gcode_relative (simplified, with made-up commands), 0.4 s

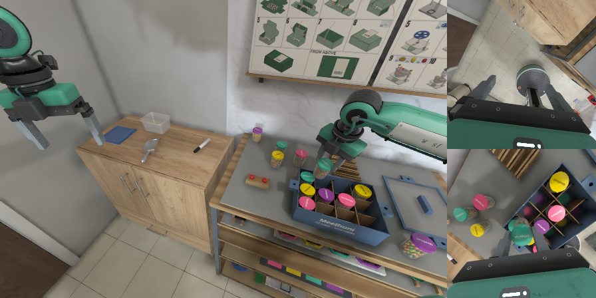R 505 -402 173, 13 -7 -99, -90 -42 -9, 45. L 501 284 333, 0 0 -100, 0 -100 0, 110. Base. Camera 139 -12 573, 76 -10 -64, -14 -99 0

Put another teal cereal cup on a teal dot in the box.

T1 G91 G1 X-86.1 Y21.2 Z-3.5 A3.1 B5.4 C3.0 S42.0
